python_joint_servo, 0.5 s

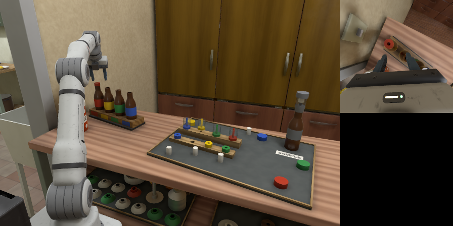R joints -29 29 54 1 75 -2, 647 333 1363, 32 19 -93, 51 -86 0, 54. Torso joints 590. Base. Camera -334 -500 1662, 85 37 -38, 39 -92 -1
arm.servo_j([-0.512, 0.512, 0.943, 0.012, 1.306, -0.030])
arm.gripper.move(0.054)
torso.move(0.590)
base.move(0.000, 0.000, 0.000)

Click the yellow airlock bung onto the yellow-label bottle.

arm.servo_j([-0.391, 0.214, 1.430, 0.005, 1.152, -0.017])
